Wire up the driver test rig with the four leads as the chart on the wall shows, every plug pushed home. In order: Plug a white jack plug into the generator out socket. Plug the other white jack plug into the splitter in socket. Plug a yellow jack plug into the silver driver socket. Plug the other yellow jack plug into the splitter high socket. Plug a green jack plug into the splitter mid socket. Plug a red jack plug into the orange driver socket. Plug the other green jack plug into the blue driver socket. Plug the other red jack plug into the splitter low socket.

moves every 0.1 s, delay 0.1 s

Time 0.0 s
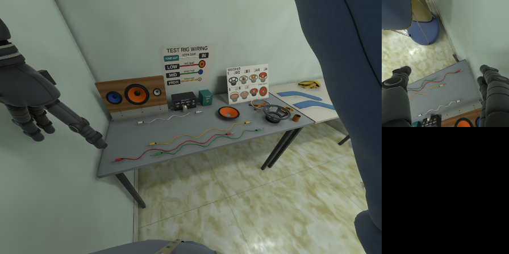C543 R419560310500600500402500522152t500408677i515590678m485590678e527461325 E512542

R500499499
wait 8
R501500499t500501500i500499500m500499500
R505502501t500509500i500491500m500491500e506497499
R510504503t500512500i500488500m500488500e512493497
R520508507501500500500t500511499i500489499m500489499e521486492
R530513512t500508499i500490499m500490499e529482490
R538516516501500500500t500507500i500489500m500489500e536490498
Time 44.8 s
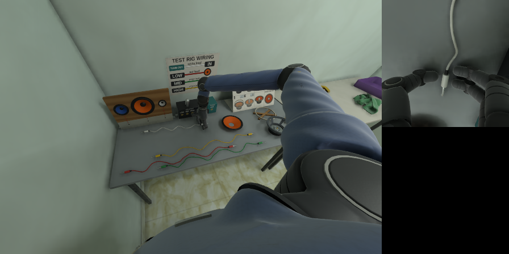C548 R520690428503600503468499595024t500476658i515523660m485522660e609567384 E475548

Ri500496500m500495500
R500501499t500502501i500496501m500495500
Rt500502501i500496501m500495500
Rt500503501i500496501m500495500
Rt500503500i500496500m500495500
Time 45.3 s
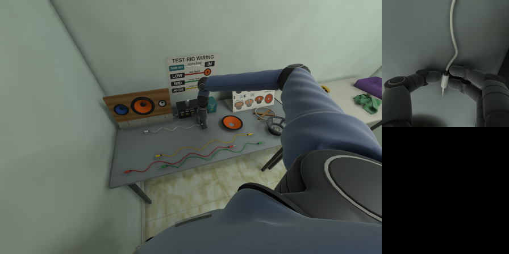C548 R520691429503600502468499595013t500480658i515516660m485515660e609567384 E475548

Rt500504500i500495500m500495500
Rt500499501m500500499
Ri500496501m500501500
Ri500495500
hold
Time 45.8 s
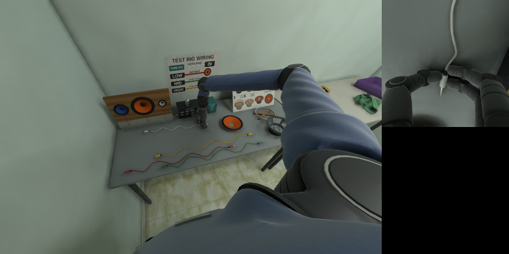C548 R520691429503600503468498595009t500481658i515512660m485513660e609567384 E475548

Rt500501500i500499500m500499500
Rt500508497i500495498m500493497
Rt500515492i500490494m500488493
Rt500519489i500485492m500484491
Rt500518489i500485492
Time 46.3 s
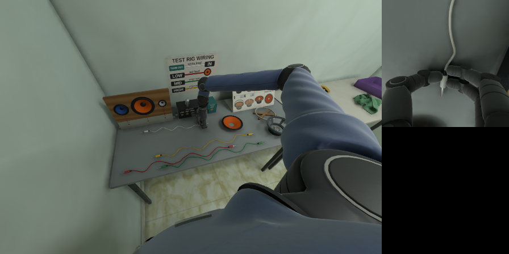C548 R520691429503600503468498595005t500484657i515511659m485512660e610567384 E475548

hold
hold
R500497499m500484491
R500495498500499500500
R501490499500498500500
R503485499500496500500
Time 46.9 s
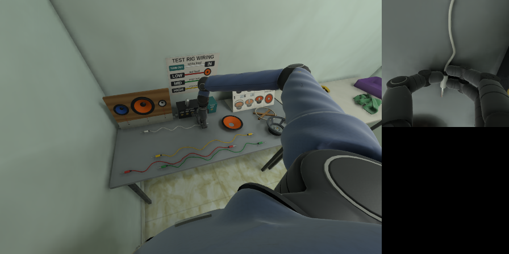C548 R521690428503600503467498594004t500485657i515510660m485512660e610566383 E475548

R506482500500492500500
R509483501500489500500
R512486502499485501500
R514488503499482501500
R516489504499481500500
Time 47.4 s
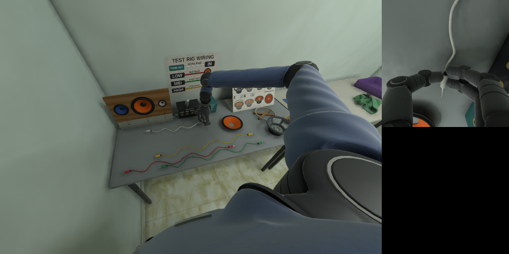C548 R525682430501600502449499586004t500485657i515510660m485512660e616562381 E475548

R515489504499482500500
R514489503499482500500e508492496
R513489503499481500500e508490496
R510491502499481500500
R508494501499481500500
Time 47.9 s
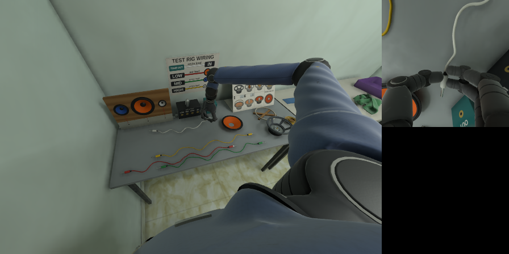C548 R533677432500600501423500563004t500485657i515510660m485512660e621558378 E475548

R504495501500481500500
R502497499500481500500
R500498498500481499500
R500498499500481499500
R500498499500482500500
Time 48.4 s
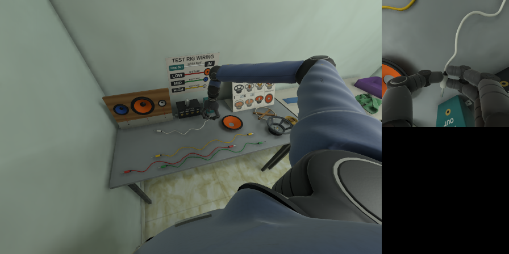C548 R534676433500600500404500529004t500485657i515510660m485512660e621557378 E475548

R500498499500482500500
R501498499501481500500e499496501
R502498500501481500500
R507498502501481500500
R513499505501481500500
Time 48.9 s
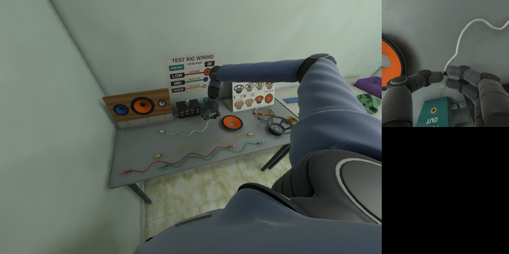C548 R536676433500600500400500494004t500485657i515510660m485512660e622555378 E475548

R522499510502482500500
R527500514502483500500
R526502517502485500500
R520504518502489500500
R511506516501493500500
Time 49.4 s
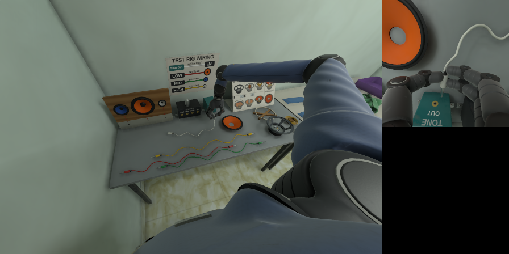C548 R547678441499600503405500467004t500485657i515510660m485512660e627555374 E475548

R503507513501497500500e492502506
R499505509501499500500
R499502505
R499499502
hold
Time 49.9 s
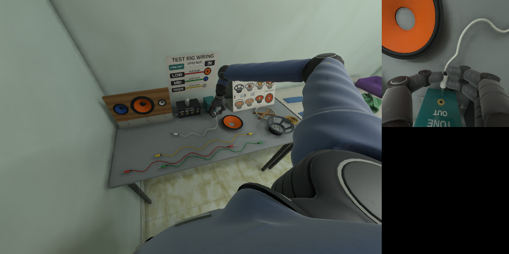C548 R549680446499600503407500463004t500485657i515510660m485512660e625554375 E475548

hold
hold
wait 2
R498498500
R497498502499502499500
R496498503
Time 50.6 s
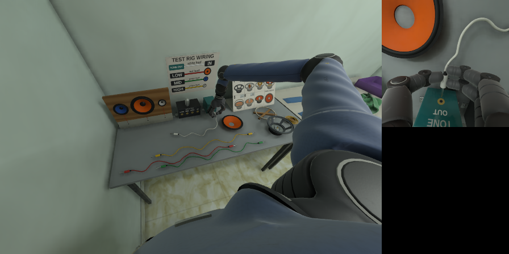C548 R548680447499600503407500464004t500485657i515510660m485512660e624555376 E475548

R496498503499502499500
R497497503500502500500
R497497503500502500500
R497498503
R497498504
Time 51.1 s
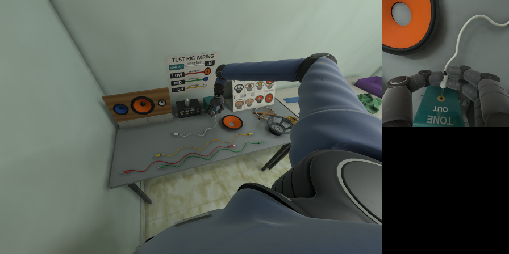C548 R547680449500600502406500467004t500485657i515510660m485512660e621555378 E475548

R498498504
R498498504
R498498504
R498498504
R498498504
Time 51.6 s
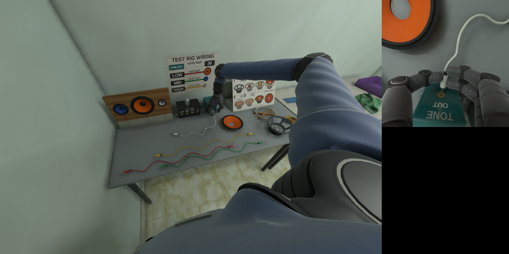C548 R546680452500600502406500467004t500485657i515511660m485512660e619555379 E475548

R498498503
R498497502
hold
R499498500
hold
R499498500
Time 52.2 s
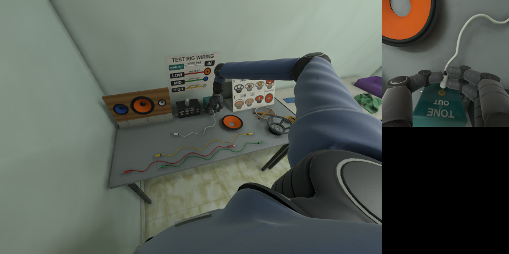C548 R546680453500600502405500467004t500485657i515511660m485512660e618555380 E475548

R498497502
R498497505
R498497506
R498497506t500518489i500484491m500484491
R497497506
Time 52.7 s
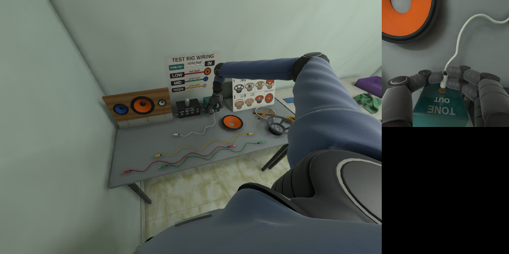C548 R546680455500600501406500467004t500485657i515510660m485512660e616555381 E475548

R497497507
R496497509
R496498508
R497497507
R497497506
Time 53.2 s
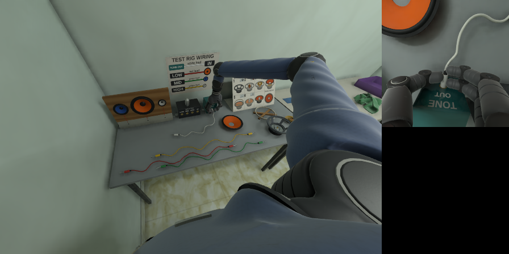C548 R545680458500600501405500467004t500485657i515510660m485512660e614556382 E475548

R497497506
hold
R498498503
R498498500
hold
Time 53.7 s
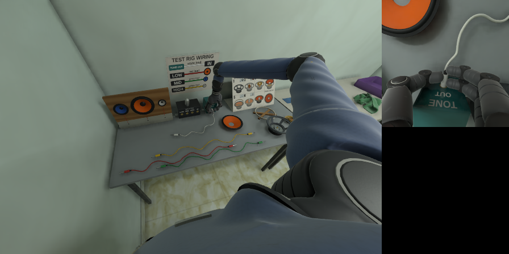C548 R545680458500600502405500467004t500485657i515510660m485512660e614556382 E475548

R498498500
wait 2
R498498499t500516491i500487492m500486492
R499498498t500506496i500497496m500496496
Rt500494500i500510499m500508499
R499498498t500489502i500514500m500512500
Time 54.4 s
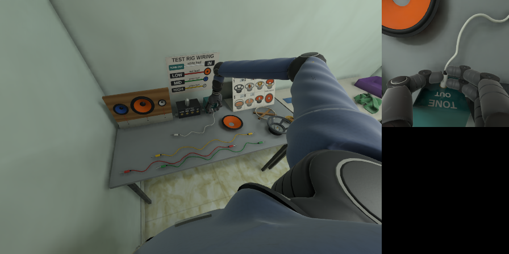C548 R545680458500600502405500467005t500484657i515511660m485513660e615556382 E475548

R499495497t500488502i500515501m500513501
R500492496i500508501m500508501
R499487491t500498500m500503500e503494498
R497483485
R491481477i500499500
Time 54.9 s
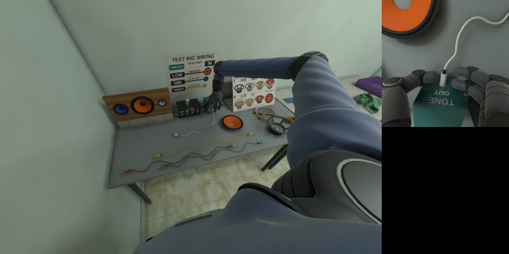C548 R544676455500600502406500467030t500473659i515525660m485525660e617553380 E475548

R485483470499499500500
R479488467499495500500
R474492467500491500500
R469496470500488500500e492498505
R467498473499485500500
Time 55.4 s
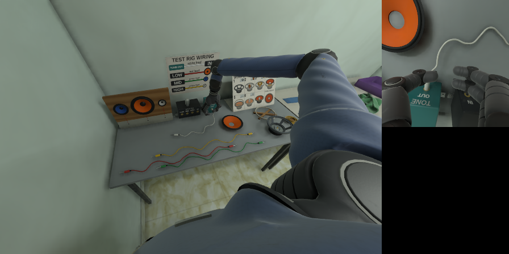C548 R533670439500600503410501457029t500474659i515524660m485525660e619551380 E475548

R466499476499482500500
R467501477499481501500
R467501478500482501500
R467500477500482500500e481500510
R466500477500481500500e479500511
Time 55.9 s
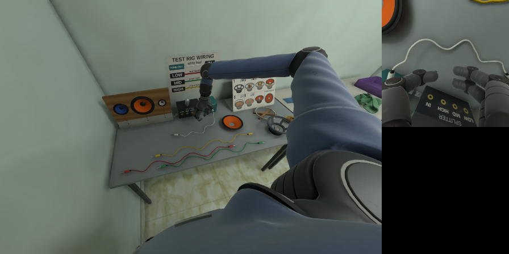C548 R517671428498600502427500432029t500474659i515524660m485525660e610551384 E475548

R466500477500481501500e481500510
R467500478499482501500
R467500478499482501500
R466501477500482501500
R466500477500482500500
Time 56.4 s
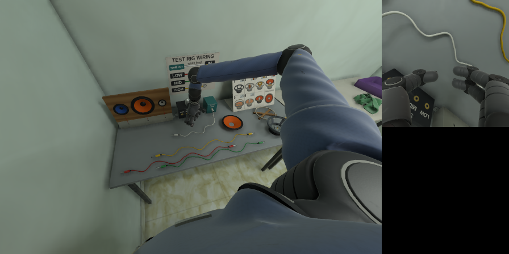C548 R499672417497600500454499411029t500474659i515524660m485525660e599551389 E475548

R467501478500482500500e473500510
R467502479500482501500e474500510
R469507479500482501500
R473512480499482500500
R477516483499483500500
